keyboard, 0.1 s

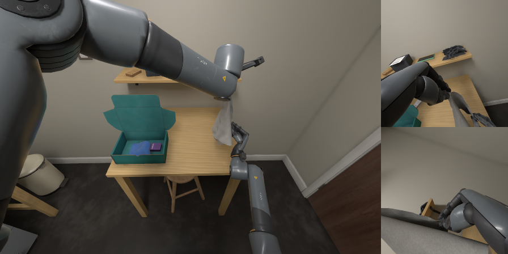R 213 476 540, -47 -37 80, 86 -1 50, 0, tips 15 40 124, 24 49 124, 6 50 125, -13 48 121. L 145 282 533, 30 93 22, 26 14 -95, 0, tips 14 -43 123, 24 -50 125, 6 -49 126, -13 -47 121. Base. Head 0 42. Camera 1450, 0 67 74, 100 0 0

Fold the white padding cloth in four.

R> d2 r1 s1 q1 l2 L> a1 f1 s1
